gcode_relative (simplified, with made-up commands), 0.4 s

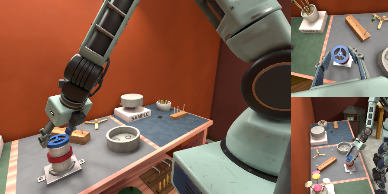R 380 435 141, 48 40 -78, 64 -77 1, 68. Base. Camera -116 304 389, 91 -33 -26, -34 -94 1

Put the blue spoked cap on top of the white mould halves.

G91 G1 X-0.1 Y0.1 Z-10.8 A0.0 B0.0 C0.0 S62.3
